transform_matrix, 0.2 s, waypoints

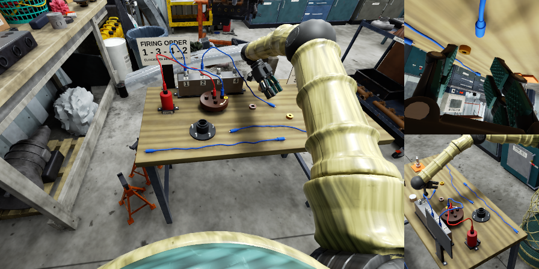R 800 -607 85, -70 -35 -62, 45 -90 1, 51. Base. Camera 128 -26 619, 66 -20 -72, -29 -96 0
matrix: 0.557 0.445 -0.701 0.800 0.272 -0.895 -0.352 -0.607 -0.785 0.006 -0.620 0.085; gripper: 0.051
base: 0.000 0.000 0.000

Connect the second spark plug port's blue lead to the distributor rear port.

matrix: 0.546 0.453 -0.705 0.797 0.273 -0.892 -0.362 -0.608 -0.792 0.005 -0.610 0.079
